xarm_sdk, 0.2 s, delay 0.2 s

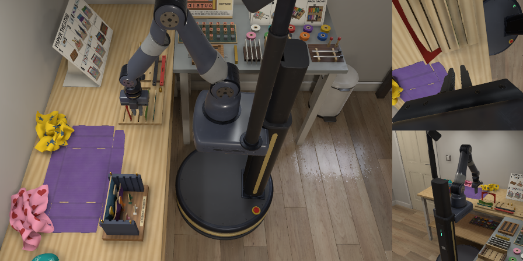R 416 25 136, 1 1 -100, -100 -5 -1, 16. Base. Camera 104 876 1293, 4 -56 -83, -100 -7 0
arm.set_servo_cartesian([416.1, 25.1, 135.6, -179.7, 0.7, -86.9])
arm.set_gripper_position(123)
base.move(0.0, 0.0, 0.0)

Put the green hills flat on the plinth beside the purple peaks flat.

arm.set_servo_cartesian([406.6, -73.8, 89.5, -180.2, 0.2, -86.4])
base.move(0.1, -0.2, 0.0)
